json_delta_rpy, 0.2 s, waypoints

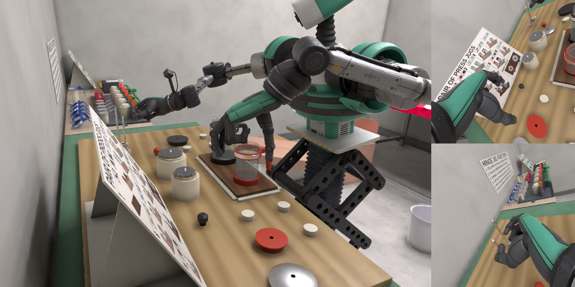R 644 -253 159, 89 4 -46, 4 -100 1, 13, tips 17 27 107, 18 67 108, 6 43 75, -10 40 67, -21 39 60. L 513 323 225, 0 -1 -100, -76 65 -1, 85, tips 16 3 124, 24 -97 126, 6 -96 126, -10 -41 66, -22 -39 59. Base. Camera 799 831 466, -38 -85 -36, -92 40 1

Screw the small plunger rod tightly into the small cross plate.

{"right": {"position": {"x": 2.2, "y": 0.3, "z": -1.5}, "rotation": {"roll": 0.6, "pitch": -1.2, "yaw": -2.4}, "grip": 0.14, "thumb": {"thumb_x": -0.1, "thumb_y": 0.5, "thumb_z": -0.7}, "index": {"index_x": 0.0, "index_y": 0.2, "index_z": 0.1}, "middle": {"middle_x": 0.0, "middle_y": 0.0, "middle_z": 0.2}, "ring": {"ring_x": -0.1, "ring_y": -0.1, "ring_z": -0.4}, "little": {"little_x": 0.2, "little_y": -0.1, "little_z": 0.1}}, "left": {"position": {"x": 0.0, "y": -1.3, "z": 0.5}, "rotation": {"roll": 0.1, "pitch": 0.0, "yaw": 0.0}, "middle": {"middle_x": 0.0, "middle_y": -0.2, "middle_z": 0.0}, "ring": {"ring_x": -0.1, "ring_y": -0.2, "ring_z": -0.6}, "little": {"little_x": 0.2, "little_y": 0.0, "little_z": 0.0}}, "base": {"forward": 0.0, "left": 0.1, "turn_left": 0.0}}
